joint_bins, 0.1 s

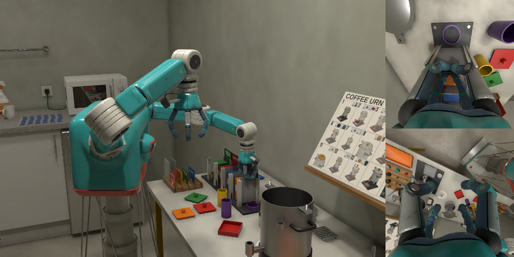R joints 110 99 -69 111 125 -114 -45, 313 -392 477, 0 0 -100, 0 100 0, 60, tips 0 -37 123, 36 0 123, 0 36 123, -36 0 123. L joints 80 28 -74 66 -99 84 -63, 560 120 138, 5 4 -100, -44 -90 -5, 1, tips 0 7 122, 7 0 122, 0 -8 123, -7 0 122. Torso joints 452. Base. Camera 336 -1559 784, -1 97 -24, 100 0 -2

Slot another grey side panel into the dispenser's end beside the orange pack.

128 128 128 128 128 128 128 120 128 128 128 128 128 128 128 128 128 128 128 128 126 126 127 125 127 125 127 0 128 128 128 128 128 128 128 128 128 128 128 128 128 128 128 128
